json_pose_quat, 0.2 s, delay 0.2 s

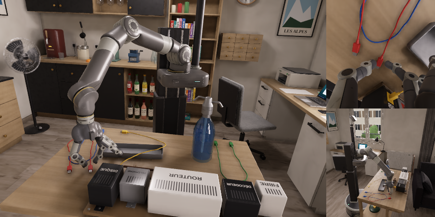R 529 -491 841, 3 0 -100, -42 91 -1, 22, tips 0 -23 175, 30 124 157, 0 21 178, -30 121 160. Base. Camera 1278 -367 1354, -91 21 -36, 21 98 4
{"arm": {"position": [0.529, -0.491, 0.841], "rotation": [0.014, -0.216, 0.976, -0.003], "gripper": 0.022, "thumb": [0.000, -0.023, 0.175], "index": [0.030, 0.124, 0.157], "middle": [0.000, 0.021, 0.178], "ring": [-0.030, 0.121, 0.160]}, "base": [0.000, 0.000, 0.000]}

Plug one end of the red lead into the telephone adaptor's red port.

{"arm": {"position": [0.528, -0.492, 0.821], "rotation": [0.015, -0.215, 0.976, -0.004], "ring": [-0.030, 0.124, 0.157]}}
